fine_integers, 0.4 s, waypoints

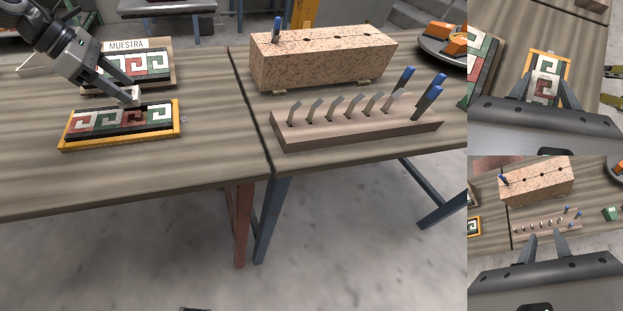R 471 -297 311, 55 15 -82, 26 -97 0, 33. L 525 269 100, 17 -55 -82, -95 -31 0, 56. Base. Camera 117 6 379, 64 5 -76, 7 -100 0
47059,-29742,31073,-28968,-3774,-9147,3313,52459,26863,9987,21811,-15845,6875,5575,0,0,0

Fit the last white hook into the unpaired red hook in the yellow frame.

47055,-29749,31073,-28917,-3888,-9137,3313,52578,26746,6601,21401,-16318,6843,4578,-1,0,-4
